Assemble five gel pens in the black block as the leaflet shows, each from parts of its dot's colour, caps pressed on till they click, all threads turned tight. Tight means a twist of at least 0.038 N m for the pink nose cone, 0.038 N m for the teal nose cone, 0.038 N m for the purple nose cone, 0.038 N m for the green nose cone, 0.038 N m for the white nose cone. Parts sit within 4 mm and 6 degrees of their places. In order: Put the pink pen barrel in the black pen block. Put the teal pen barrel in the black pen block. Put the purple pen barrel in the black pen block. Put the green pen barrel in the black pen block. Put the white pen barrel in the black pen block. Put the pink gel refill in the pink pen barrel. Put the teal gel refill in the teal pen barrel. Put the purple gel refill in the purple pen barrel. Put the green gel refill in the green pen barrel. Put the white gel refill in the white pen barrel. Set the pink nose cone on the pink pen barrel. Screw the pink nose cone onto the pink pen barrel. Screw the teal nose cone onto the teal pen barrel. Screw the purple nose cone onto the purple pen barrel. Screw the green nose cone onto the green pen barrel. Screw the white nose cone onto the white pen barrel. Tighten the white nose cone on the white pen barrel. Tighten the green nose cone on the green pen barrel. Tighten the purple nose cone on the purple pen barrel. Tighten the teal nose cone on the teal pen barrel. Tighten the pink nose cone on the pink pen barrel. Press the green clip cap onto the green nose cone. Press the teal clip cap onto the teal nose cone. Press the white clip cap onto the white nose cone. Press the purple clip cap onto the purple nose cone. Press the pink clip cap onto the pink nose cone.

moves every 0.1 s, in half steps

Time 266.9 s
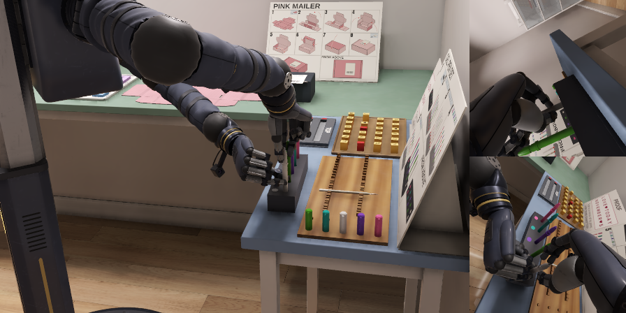C523 R522622538500600500535500594020t515530624i524564625m506565625r490540566l479539560e476545452 L521638539591526468533500594000t516462624i516443625m506455563r490458556l478459551e446604643

R500500500500436500500
R501500502500432500500
R501500502500420500500e547508526
R501500502501408502500
R501500502501402502500e570506548 Le497502499
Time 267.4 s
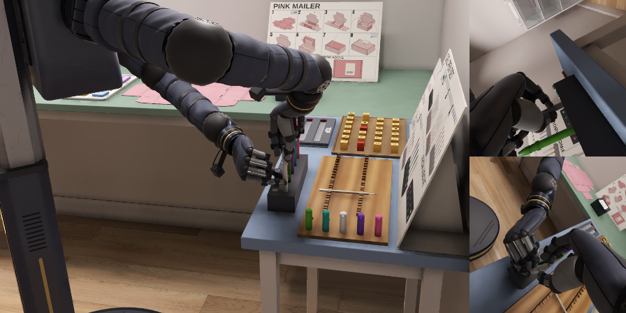C523 R522622538500600500461500592020t515530624i524564625m506565625r490540566l479539560e486548459 L521638539591526468533499594000t516462624i516443625m506455563r490458556l478459551e445604642

R500500500500398500500
R503498501499396498500
R498500501498396501500
R500500500498398501500e562504569
R500500500498398501500
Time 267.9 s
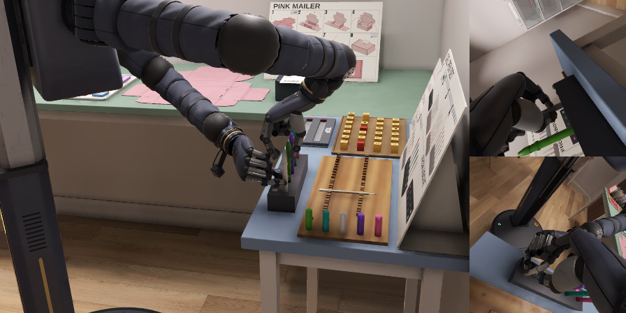C523 R523622538500600501402500520020t515530624i524564625m506565625r490540566l479539560e504550475 L521638539591526468533499594000t516462624i516443625m506455563r490458556l478459551e445604642

R501500502499398498500
R501502502499396498500e539494558
R500502500497396499500
R500500500497398499500 Lt503480492
R498500501499398498500
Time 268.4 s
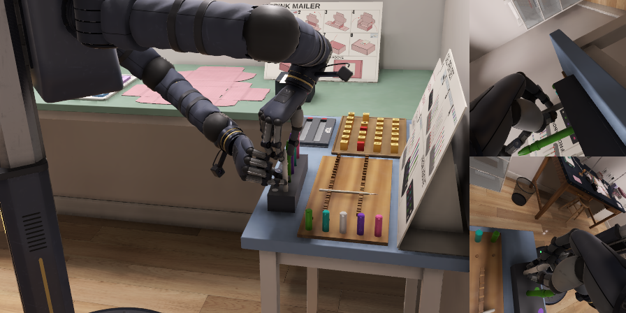C523 R523622539500600501429500429019t515530624i524564625m506564625r490540566l479539560e513549489 L521638539591526468533500594000t516462624i516443625m506455563r490458556l478459551e446604643

R498500501499402498500e512484523
R498500501498438501500
R498500501498478501500
R500502500
hold
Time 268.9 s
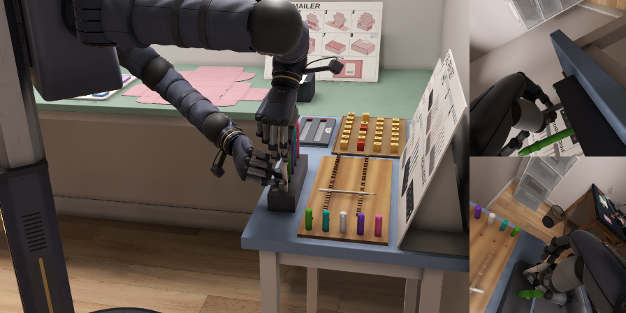C523 R523622539500600500461500408019t515530624i524564625m506564625r490540566l479539560e515547493 L521638539591526468533500594000t515462624i516443625m506455563r490458556l478459551e445604642

hold
hold
hold
hold
hold
Rt500504500i500496500m500496500
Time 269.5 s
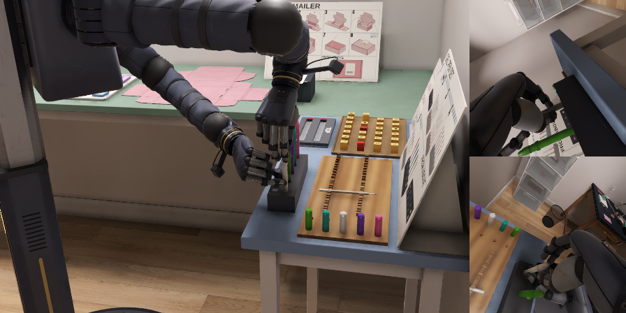C523 R523622539500600500460500408019t515530624i524564625m506564625r490540566l479539560e515547493 L521638539591526468533500594000t515462624i516443625m506455563r490458556l478459551e445604642

hold
Rt500504500i500496500m500495500
Rt500504500i500496500m500495500
Rt500504500i500496500m500495500
Rt500504500i500496500m500495500
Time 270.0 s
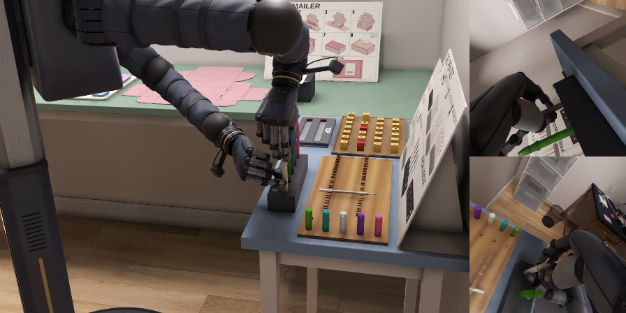C523 R523622539500600500460500408006t515536624i524558625m506557625r490540566l479539560e515547493 L521638539591526468533500594000t515462624i516443625m506455563r490458556l478459551e445604642

Rt500504500i500496500m500495500
Rt500499500i500495500m500495500
Rt500499500i500497500m500500499
Rt500506498i499499499m500498498l500500499
Rt501512497i499499499m500497498r500501498l500500498
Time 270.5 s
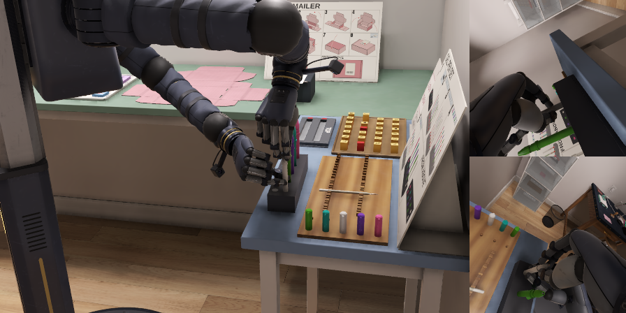C523 R523622539500600500460500408004t515535625i524554626m506554625r490540566l479539560e515547493 L521638539591526468533500594000t515462624i516443625m506455563r490458556l478459551e445604642

Rt501513496i499498498r500500497l501500497
R500500500500522500500t501508498
R500500500500564500500i499496498r500500497l501501497
R499500498500594500500t500506498m499495498r500500497e488506477
R501500497500602500500t500508497i499496499l500500498 Le500498500
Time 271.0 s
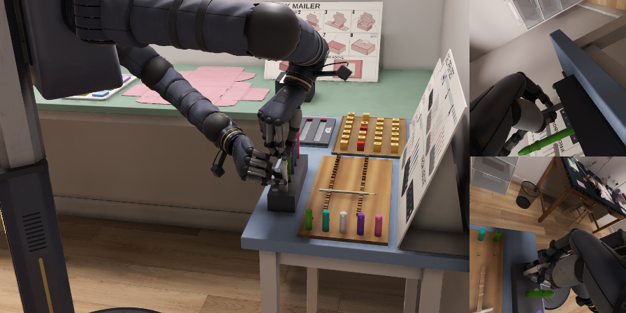C523 R523622539500600500420500440002t515538624i524556625m506554625r490540561l479540555e514549490 L521638539591526468533500594000t515462624i516443625m506455563r490458556l478459551e445604642

R499500498502602499500t501509497r500500497l500500498e477502457
R499500498503602501500t501510497i499495499m500495498l500500498
R499498498502602499500r500501497l500501498
R497500499500602500500m500495497l500501498e458496440
R497500499503602501500
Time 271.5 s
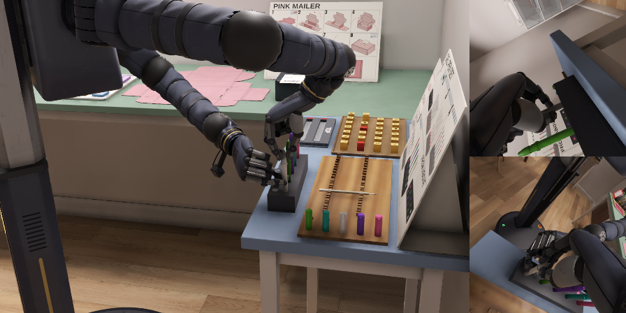C523 R523622538500600500406500533001t515538624i524555625m507554625r490541558l478541552e505549477 L521638539591526468533500594000t515462624i516443625m506455563r490458556l478459551e445604642

R497500499502602499500t502511496r500501499l500501499
R497500499500602500500
R497500499502602499500
R497500499502602499500t503510497r499501499l500501499
R496500499502602499500
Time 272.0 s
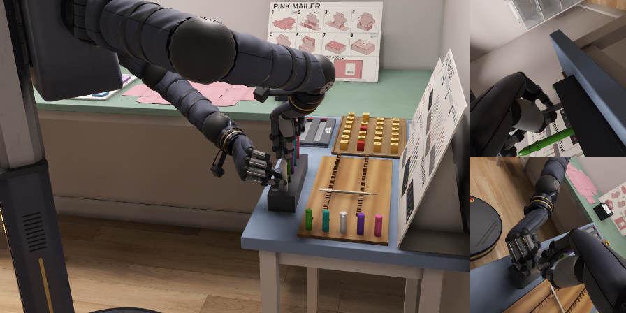C523 R523622538499600500475500597001t512539624i524554625m507556625r490542556l478542551e488548459 L521638539591526468533500594000t515463624i516443625m506455563r490458556l478459551e445604642

R496498501501592497500
R496498501501578497500
R496500501500568500500 Lt505479492
R496500501500562500500
R499500503500560500500
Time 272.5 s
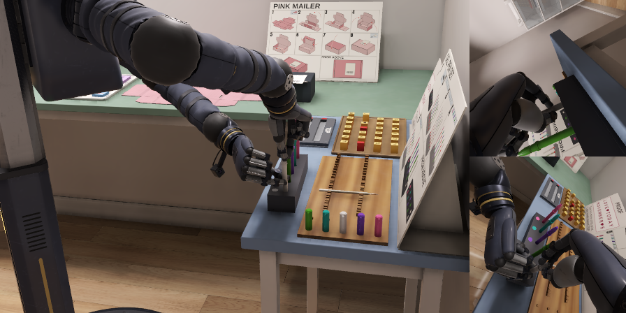C523 R522622538500600500542500591000t510540623i524553625m507556625r490542556l478542551e475546452 L521638539591526468534500594000t516463624i517444624m506455563r490458556l478459551e446604642

R499500503500560500500
R498500501500560500500
R498500501500562500500
R499500503500566500500
R499500503500568500500t506507498i499498499m499493497r500501500
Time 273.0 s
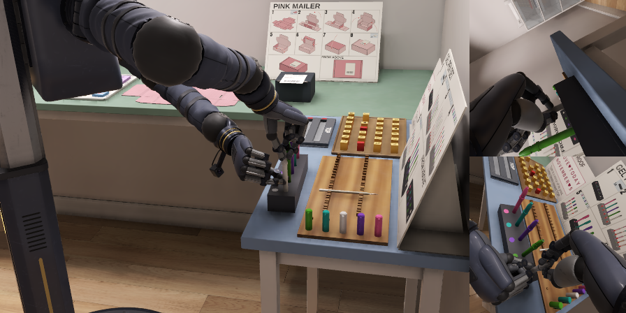C523 R522622538501600500586499552000t510541623i524553625m507557626r490542556l478542551e476546453 L521638539591526468534500594000t516463624i517445624m506455563r490458556l478459551e445604643

R499500503500546500500t503503500i500499500m500497499
R498500501500518500500t500499500i500501500m500500499r500499500
Rt500498500i500503500m500501499r500499500 Lt504477491i503516493
Rt500496500i500504500m500501499
R500502500t501495500i500505500m500502499
